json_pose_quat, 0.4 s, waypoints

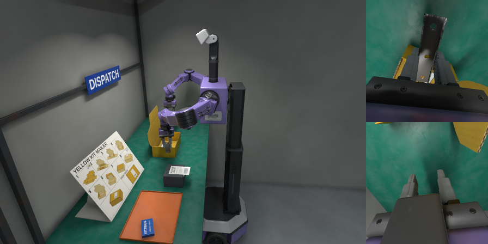R 391 -151 182, 0 0 -100, 100 -1 0, 40. L 339 247 119, 0 1 -100, 96 29 0, 31. Base. Camera 37 1464 797, 14 -91 -38, -99 -14 -3
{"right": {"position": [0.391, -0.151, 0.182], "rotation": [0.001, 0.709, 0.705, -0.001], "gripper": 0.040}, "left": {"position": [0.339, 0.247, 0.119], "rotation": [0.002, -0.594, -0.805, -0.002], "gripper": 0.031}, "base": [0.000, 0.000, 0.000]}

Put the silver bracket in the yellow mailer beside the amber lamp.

{"right": {"position": [0.391, -0.152, 0.182], "rotation": [0.000, 0.710, 0.705, 0.000]}, "left": {"position": [0.338, 0.095, 0.098], "rotation": [0.001, -0.709, -0.705, 0.001], "gripper": 0.021}}
